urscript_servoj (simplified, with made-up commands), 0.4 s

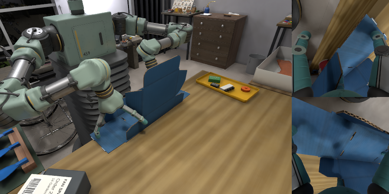R joints 70 40 -67 113 -133 111 129, 454 -130 36, 2 24 -97, 9 97 24, 142, tips 0 -101 133, 95 53 130, -94 53 130. L joints 79 43 -97 141 -166 112 124, 405 168 -3, 40 2 -92, 42 88 20, 142, tips 0 82 147, 71 -40 147, -71 -41 146. Torso joints 266. Base. Camera 904 -401 485, -61 56 -56, 70 71 -5
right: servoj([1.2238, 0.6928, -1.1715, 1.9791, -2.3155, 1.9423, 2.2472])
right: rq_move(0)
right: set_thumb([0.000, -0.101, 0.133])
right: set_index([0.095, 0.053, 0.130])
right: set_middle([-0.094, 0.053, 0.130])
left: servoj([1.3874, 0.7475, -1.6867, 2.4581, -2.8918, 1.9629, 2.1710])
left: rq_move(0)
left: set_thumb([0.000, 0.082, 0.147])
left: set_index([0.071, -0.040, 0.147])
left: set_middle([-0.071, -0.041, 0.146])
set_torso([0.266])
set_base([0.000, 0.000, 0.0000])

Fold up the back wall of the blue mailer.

right: servoj([1.1247, 0.7130, -1.0890, 1.9782, -2.2847, 1.8394, 2.2617])
right: set_thumb([0.000, -0.097, 0.135])
right: set_index([0.088, 0.051, 0.135])
right: set_middle([-0.087, 0.050, 0.135])
left: servoj([1.3575, 0.7606, -1.6715, 2.4214, -2.8281, 1.9134, 2.1397])
left: rq_move(17)
left: set_thumb([0.000, 0.074, 0.150])
left: set_index([0.071, -0.041, 0.147])
left: set_middle([-0.062, -0.050, 0.147])
set_base([0.000, 0.000, 0.0001])
